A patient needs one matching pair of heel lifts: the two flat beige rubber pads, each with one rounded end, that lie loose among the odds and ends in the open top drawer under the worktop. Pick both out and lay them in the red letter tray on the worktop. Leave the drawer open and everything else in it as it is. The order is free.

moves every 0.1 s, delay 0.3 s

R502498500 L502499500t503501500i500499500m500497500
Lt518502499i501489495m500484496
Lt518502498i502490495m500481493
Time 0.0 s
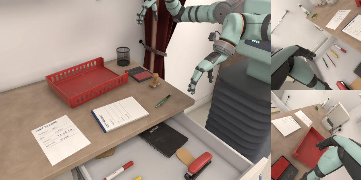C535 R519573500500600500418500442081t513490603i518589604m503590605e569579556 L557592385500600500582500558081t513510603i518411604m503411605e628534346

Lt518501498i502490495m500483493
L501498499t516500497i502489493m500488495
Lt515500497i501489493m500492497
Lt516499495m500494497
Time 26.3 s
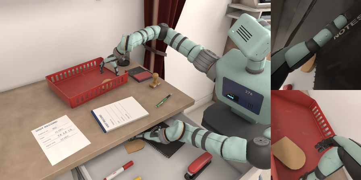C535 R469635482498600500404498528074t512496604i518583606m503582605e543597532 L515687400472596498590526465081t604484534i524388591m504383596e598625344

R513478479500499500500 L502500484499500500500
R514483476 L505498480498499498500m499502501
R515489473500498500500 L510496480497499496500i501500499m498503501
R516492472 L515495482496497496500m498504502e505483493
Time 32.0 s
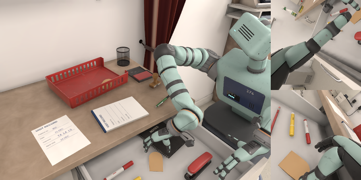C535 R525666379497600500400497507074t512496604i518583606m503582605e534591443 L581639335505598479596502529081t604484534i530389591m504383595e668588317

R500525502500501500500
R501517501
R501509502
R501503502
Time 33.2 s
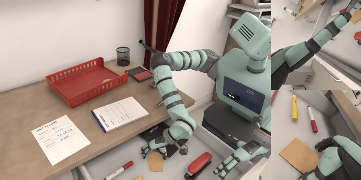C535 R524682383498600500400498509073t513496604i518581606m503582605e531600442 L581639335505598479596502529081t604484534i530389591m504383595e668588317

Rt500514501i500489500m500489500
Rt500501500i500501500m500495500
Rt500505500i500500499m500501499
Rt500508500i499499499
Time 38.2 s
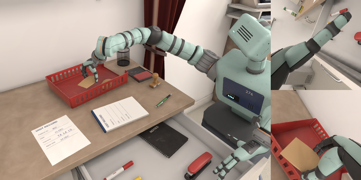C535 R449626450498600501417498556052t513504605i518569605m503567605e525587488 L581638335505598478596502529081t604484534i530389591m504383595e668589317

R499529502
R502519500
R502511500
hold
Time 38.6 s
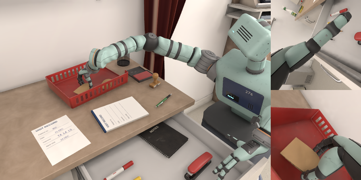C535 R442642456498600502420497559052t513504605i518569605m503567605e522595488 L581639335505598478596502529081t604484534i530389591m504383595e668589317

R502500500
hold
R501500500
R501500500500500500500t500505500
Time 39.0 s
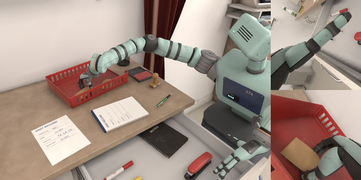C535 R442646456498600502420497559052t513504605i518569605m503567605e521597489 L581638335505598478596502529081t604484534i530389591m504383595e668589317

Rt500502500i500499500m500499500
R501499500t500499500i500501500m500501500
Rt500499500i500502500m500502500
Rt500498500i500502500m500502500
Rt500497500i500502500m500502500
Rt500494500i500506500m500506500
Rt500493500i500506500m500508500
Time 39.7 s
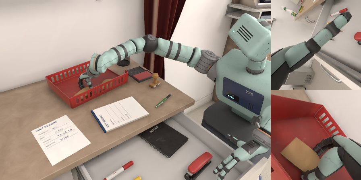C535 R442646456498600502420497559056t512502604i518572605m503570606e521597489 L581639335505598478596502529081t604484534i530389591m504383595e668589317

hold
Rt501496500
R502497500
R502490500t501499500m501501500
R502480500t500501500
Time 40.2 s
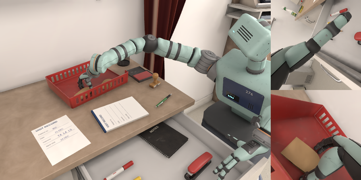C535 R442646456498600502420497559068t512496605i518577606m503577606e521597489 L581639335505598478596502529081t604484534i530389591m504383595e668589317

R502468500t500504500e503490492
R504459500t500505500e504485490
R508452497t500505500
R512450494
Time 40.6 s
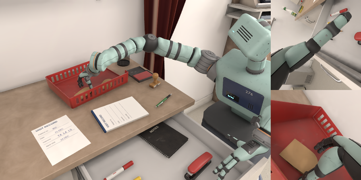C535 R442642456498600502420497559071t513495605i518578605m504578606e522596488 L581639335505598478596502529081t604484534i530389591m504383595e668589317

R515453491
R517460490
R514469492
R511478495
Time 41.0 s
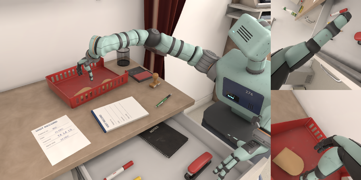C535 R444623454498600502420497559065t513500605i518578605m504578606e524588486 L581638335505598478596502529081t604484534i530389591m504383595e668589317

R507489497
hold
R501499501
hold
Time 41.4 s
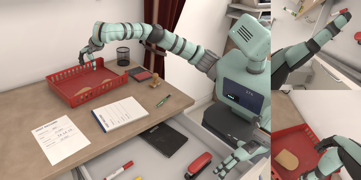C535 R450609451498600502420497559065t513501605i518578605m504578606e527583484 L581639335505598478596502529081t604484534i530389591m504383595e668589317

hold
hold
R502498500
R503498500
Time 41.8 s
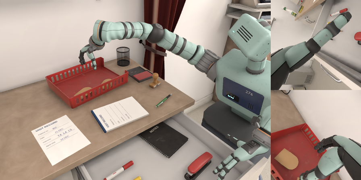C535 R450609451498600502420497559065t513501605i518578605m504578606e527583484 L581639335505598478596502529081t604484534i530389591m504383595e668589317

hold
hold
hold
hold
hold
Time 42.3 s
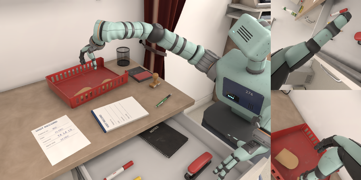C535 R451609450498600502420497559065t513501605i518578605m504578606e527582484 L581639335505598478596502529081t604484534i530389591m504383595e668589317

hold
hold
hold
hold
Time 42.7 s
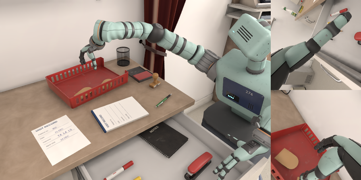C535 R451609450498600502420497559065t513501605i518578605m504578606e527582484 L581639335505598478596502529081t604484534i530389591m504383595e668589317

hold
hold
hold
hold
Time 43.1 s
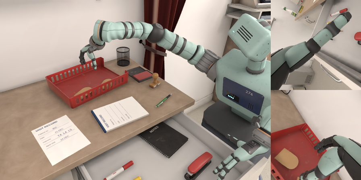C535 R451609450498600502420497559065t513501605i518578605m504578606e527582484 L581639335505598478596502529081t604484534i530389591m504383595e668589317

done
